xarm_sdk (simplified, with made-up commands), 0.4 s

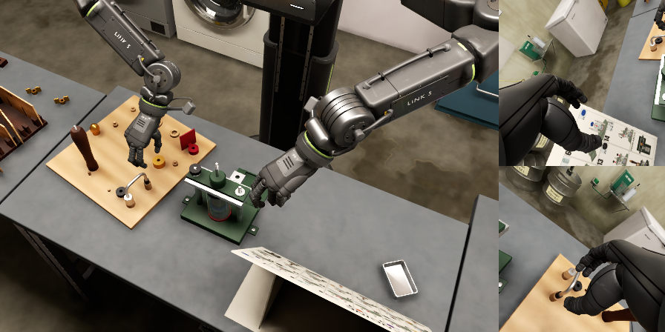R 493 -145 145, 0 0 -100, 99 -16 0, 38, tips 13 14 104, 20 65 105, 5 65 105, -9 34 55, -18 32 50. L 558 204 321, 0 0 -100, -76 65 0, 50, tips 12 -8 104, 20 -70 106, 5 -71 105, -8 -34 56, -18 -33 50. Base. Camera 964 340 985, -53 -25 -81, -45 89 2
right.set_servo_cartesian([492.8, -144.9, 144.9, 179.9, -0.1, 80.9])
right.set_gripper_position(405)
right.move_thumb(12.5, 13.7, 104.3)
right.move_index(19.9, 64.5, 104.9)
right.move_middle(5.3, 64.9, 105.0)
right.move_ring(-8.6, 34.0, 55.3)
right.move_little(-18.3, 32.5, 50.1)
left.set_servo_cartesian([558.4, 204.3, 320.9, 179.9, 0.0, -130.2])
left.set_gripper_position(524)
left.move_thumb(12.5, -8.2, 104.5)
left.move_index(20.4, -70.4, 105.7)
left.move_middle(4.9, -70.6, 105.4)
left.move_ring(-7.9, -33.6, 55.6)
left.move_little(-17.6, -32.8, 49.8)
base.move(0.0, 0.0, 0.0)

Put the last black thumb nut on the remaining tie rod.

right.set_servo_cartesian([535.9, -212.8, 86.8, 180.2, -0.2, 87.8])
right.set_gripper_position(408)
right.move_thumb(12.2, 14.4, 104.2)
right.move_index(19.9, 64.6, 104.9)
right.move_middle(5.3, 65.0, 105.0)
right.move_ring(-8.7, 34.0, 55.5)
right.move_little(-18.2, 32.4, 49.6)
left.set_servo_cartesian([558.1, 203.7, 321.1, 179.8, 0.0, -130.2])
left.set_gripper_position(523)
left.move_thumb(12.6, -8.1, 104.4)
left.move_index(20.3, -69.8, 105.7)
left.move_middle(4.9, -70.8, 105.5)
left.move_ring(-8.0, -33.6, 55.7)
left.move_little(-17.4, -32.4, 49.5)
